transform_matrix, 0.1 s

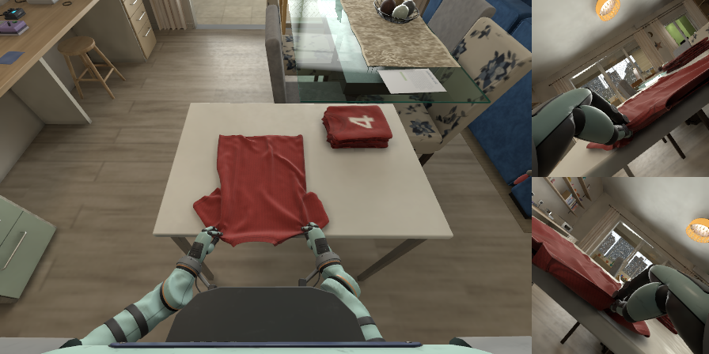R 359 -121 20, 62 21 -76, 76 7 64, 0, tips 13 39 103, 19 43 106, 3 40 107. L 345 142 21, 58 -34 -74, -77 7 -64, 0, tips 12 -36 104, 18 -40 105, 4 -39 105. Base. Head 0 54. Camera 74 0 715, 57 0 -82, 0 -100 0
right matrix: -0.187 0.765 0.617 0.359 0.976 0.073 0.206 -0.121 0.113 0.640 -0.760 0.020; gripper: 0.000; thumb: 0.013 0.039 0.103; index: 0.019 0.043 0.106; middle: 0.003 0.040 0.107
left matrix: -0.271 -0.766 0.583 0.345 -0.937 0.070 -0.343 0.142 0.222 -0.639 -0.736 0.021; gripper: 0.000; thumb: 0.012 -0.036 0.104; index: 0.018 -0.040 0.105; middle: 0.004 -0.039 0.105
base: 0.000 0.000 0.000
head: -0.002 0.941

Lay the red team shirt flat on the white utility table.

right matrix: -0.179 0.765 0.618 0.359 0.977 0.066 0.200 -0.123 0.112 0.640 -0.760 0.020; thumb: 0.019 0.074 0.078; index: 0.013 0.012 0.087; middle: 0.005 0.023 0.095
left matrix: -0.269 -0.766 0.584 0.345 -0.937 0.069 -0.342 0.145 0.222 -0.639 -0.736 0.020; thumb: 0.020 -0.076 0.076; index: 0.013 -0.013 0.087; middle: 0.005 -0.025 0.095
